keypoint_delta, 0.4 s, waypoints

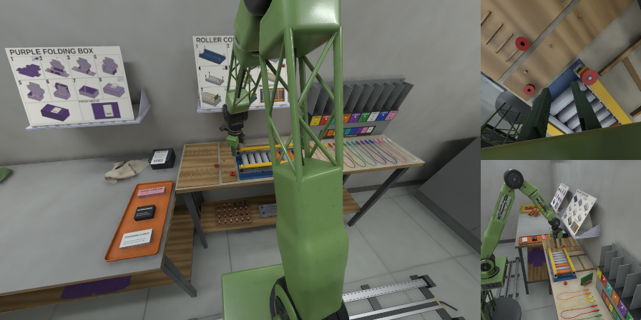R -25 537 665, -1 99 12, 34 -11 93, 36. Base. Camera 627, 0 66 75, 100 0 0

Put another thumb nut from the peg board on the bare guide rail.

R490505469529501492481502498
